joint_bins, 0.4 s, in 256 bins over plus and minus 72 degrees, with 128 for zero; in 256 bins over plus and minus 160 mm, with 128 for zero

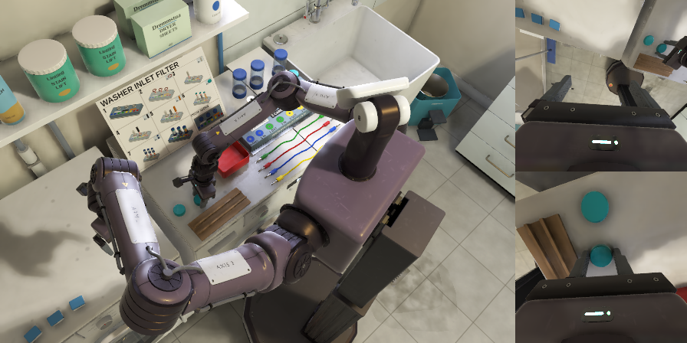R joints 76 -1 -113 65 -53 -4 89, 486 79 15, 7 16 -98, 93 -37 0, 46. L joints -22 128 21 109 -72 30 129, 438 368 326, 0 0 -100, 0 -100 0, 110. Torso joints 851. Base. Camera -34 510 1320, 28 -43 -86, -79 -61 5

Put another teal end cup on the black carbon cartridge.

128 128 128 129 128 128 128 70 128 128 128 128 128 128 128 255 128 128 128 128
